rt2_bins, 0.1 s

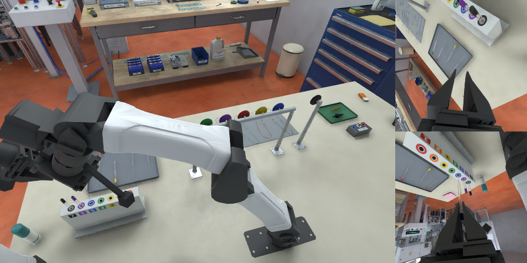R 223 179 212, 30 50 -81, -87 50 -1, 6. L 324 296 148, 16 -56 -81, -35 74 -58, 22. Camera -82 -20 647, 68 -17 -72, -24 -97 0

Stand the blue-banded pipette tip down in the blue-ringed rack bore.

0 129 130 123 125 129 128 238 128 128 128 128 128 128 179
